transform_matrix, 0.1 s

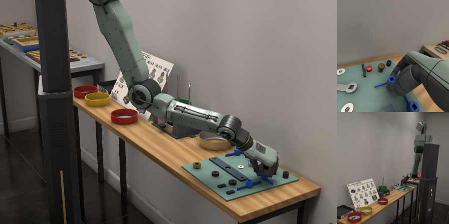R 627 -256 35, 16 31 -94, 89 -46 0, 9, tips 20 36 148, 21 75 150, 8 53 84, -13 48 74. Base. Camera -81 -2009 966, 18 92 -35, 98 -19 0
matrix: 0.430 0.889 0.159 0.627 0.835 -0.459 0.305 -0.256 0.344 0.001 -0.939 0.035; gripper: 0.009; thumb: 0.020 0.036 0.148; index: 0.021 0.075 0.150; middle: 0.008 0.053 0.084; ring: -0.013 0.048 0.074
base: 0.000 0.000 0.000

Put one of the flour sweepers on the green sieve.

matrix: 0.430 0.889 0.159 0.627 0.835 -0.458 0.305 -0.257 0.344 0.002 -0.939 0.035; gripper: 0.000; thumb: 0.021 0.050 0.145; index: 0.023 0.063 0.146; middle: 0.008 0.053 0.079; ring: -0.013 0.049 0.071
